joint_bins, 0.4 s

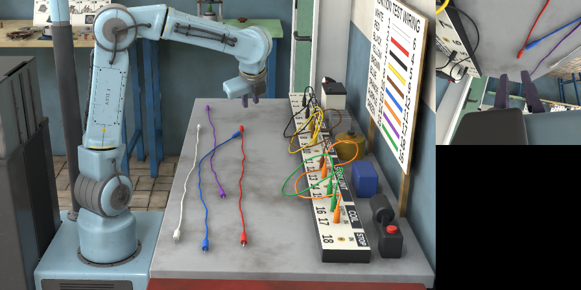R joints -54 4 -42 104 11 81 42, 435 189 117, 4 49 -87, -90 -37 -25, 20. Torso joints 276. Base. Camera 412 -1302 597, -5 92 -38, 100 4 -1

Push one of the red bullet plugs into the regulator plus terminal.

131 129 128 153 174 117 144 71 128 128 128 128
